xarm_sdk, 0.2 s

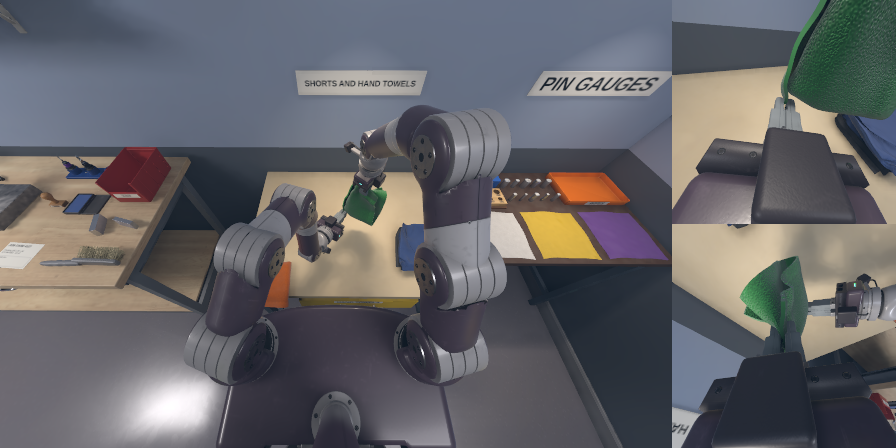R 519 -95 1142, 25 0 -97, -77 61 -20, 10. L 545 -27 973, 83 -51 -20, -52 -85 0, 3. Base. Head 0 56. Camera 14 0 1691, 56 0 -83, 0 -100 0
right.set_servo_cartesian([518.6, -95.4, 1142.3, -168.6, 8.7, -127.0])
right.set_gripper_position(86)
left.set_servo_cartesian([544.7, -26.7, 972.6, 179.8, -78.5, -31.5])
left.set_gripper_position(27)
base.move(0.0, 0.0, 0.0)
head.move(0.1, 56.1)

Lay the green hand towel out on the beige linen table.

right.set_servo_cartesian([518.6, -95.3, 1142.4, -168.6, 8.7, -127.4])
right.set_gripper_position(49)
left.set_servo_cartesian([544.5, -26.5, 972.7, 179.7, -78.5, -31.4])
left.set_gripper_position(54)
